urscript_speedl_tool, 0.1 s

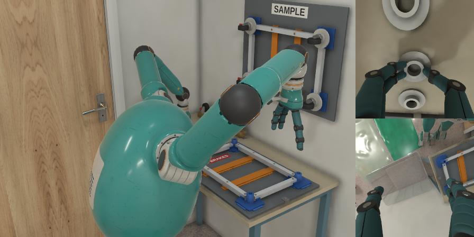R 313 500 1082, 0 100 0, -20 0 98, 126, tips 0 -75 146, 12 74 147, -12 74 147. L 4 868 1880, -1 100 -1, 84 1 54, 32, tips 0 25 145, 12 -24 146, -12 -24 146. Base. Camera 1691, -1 38 93, 100 3 0

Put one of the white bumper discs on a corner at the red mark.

speedl(in_tool([0.000, 0.000, 0.000, 0.00, 0.00, 0.00]), a=5) # right
rq_move(0) # right
set_thumb([0.000, 0.000, 0.000]) # right
set_index([0.000, 0.000, 0.000]) # right
set_middle([0.000, 0.000, 0.000]) # right
speedl(in_tool([-0.016, 0.006, -0.066, 0.00, 0.00, 0.00]), a=5) # left
rq_move(220) # left
set_thumb([0.000, 0.000, 0.000]) # left
set_index([0.000, 0.012, -0.008]) # left
set_middle([0.000, 0.000, 0.000]) # left
set_base([0.000, 0.000, 0.00])
